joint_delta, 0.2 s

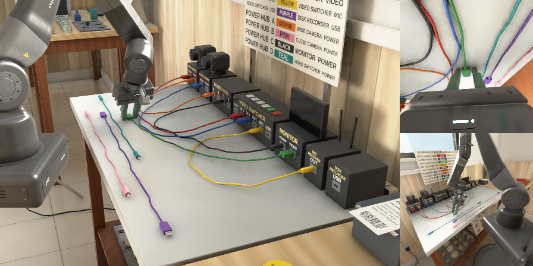R joints -41 41 105 45 38 -118, 316 290 15, -23 38 -89, -86 -51 0, 28. Torso joints 430. Camera 549 -1052 534, -1 92 -40, 100 1 0

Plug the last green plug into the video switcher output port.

R500500500499500501472
